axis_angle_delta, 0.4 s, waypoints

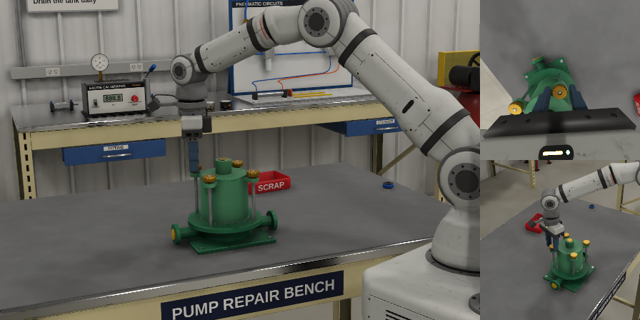R 698 155 173, 0 -1 -100, 79 -61 1, 37. Camera -557 1069 544, 74 -63 -23, -65 -76 -2

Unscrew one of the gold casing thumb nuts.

position: 0.0 0.0 0.1; rotation: 0.00 -0.01 -1.00 55.0
